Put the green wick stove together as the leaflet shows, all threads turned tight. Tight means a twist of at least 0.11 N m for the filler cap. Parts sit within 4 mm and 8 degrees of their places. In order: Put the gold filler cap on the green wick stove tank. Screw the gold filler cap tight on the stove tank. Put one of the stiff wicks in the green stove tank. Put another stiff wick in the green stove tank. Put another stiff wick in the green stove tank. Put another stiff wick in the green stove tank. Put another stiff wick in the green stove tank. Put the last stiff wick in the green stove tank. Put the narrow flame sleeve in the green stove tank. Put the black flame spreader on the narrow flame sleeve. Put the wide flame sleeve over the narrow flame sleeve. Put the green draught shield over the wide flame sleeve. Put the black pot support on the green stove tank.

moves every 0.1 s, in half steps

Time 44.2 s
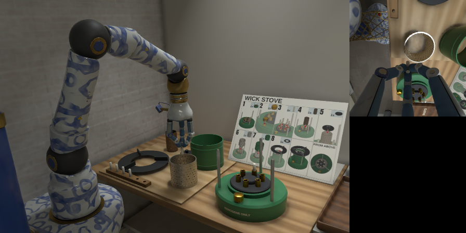C516 R498590493499600501592501540004t500490646i509505646m492505646e450499435

R621478450498514499500e569536480
R620482452498514499500e571542485
R621488453499514497500e571546489
R624496452499514497500e574554496
R622506451499514497500
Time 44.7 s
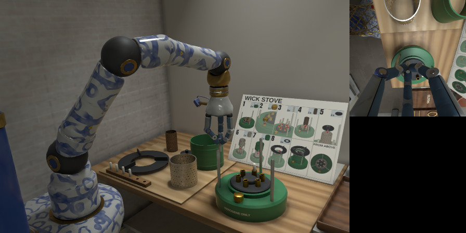C516 R533585479498600501596501528004t500490646i509505646m492505646e469511431

R619522453498512499500
R613536455496512498500
R594542463497510496500
R568540472497508496500e546562506
R539532486
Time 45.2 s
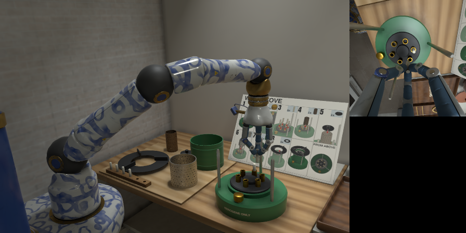C516 R559592468498600501598502518004t500490646i509505646m492505646e486529433

R517526498499502497500
R504514502
R500506500
hold
hold
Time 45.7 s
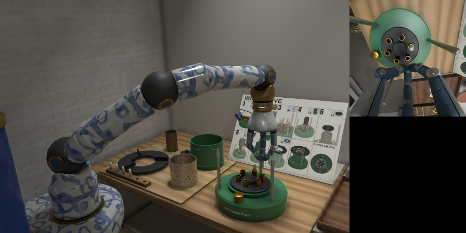C516 R561596468499600500598501518004t500490646i509505646m492505646e488532433

R501514498
R501526498502500501500
R501528498504500502500
R500524500
R500524500502500501500
